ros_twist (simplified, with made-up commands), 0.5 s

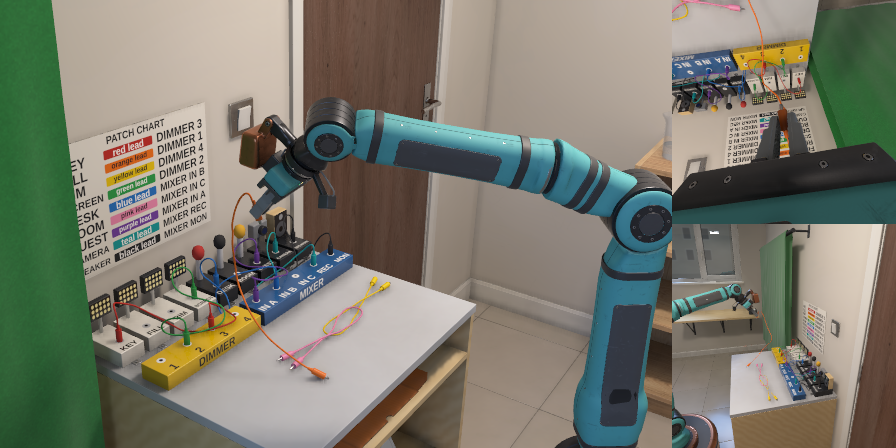R 474 518 376, 55 31 -77, -50 86 -1, 12. Camera -710 1126 949, 76 -50 -41, -54 -84 2

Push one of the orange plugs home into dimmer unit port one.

twist: {linear: {x: 0.097, y: 0.139, z: -0.161}, angular: {x: 0.11, y: -0.23, z: -0.18}}
gripper: {position: 0.000}
